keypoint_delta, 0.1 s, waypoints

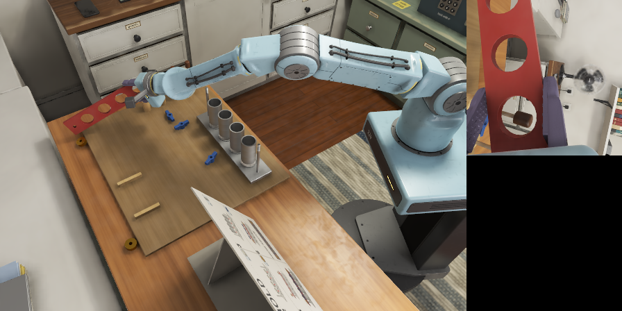R -321 693 863, -86 31 39, -35 -94 -3, 56. Camera 1703, -1 76 65, 100 2 0

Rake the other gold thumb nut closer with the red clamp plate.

R499506498498493500503510501
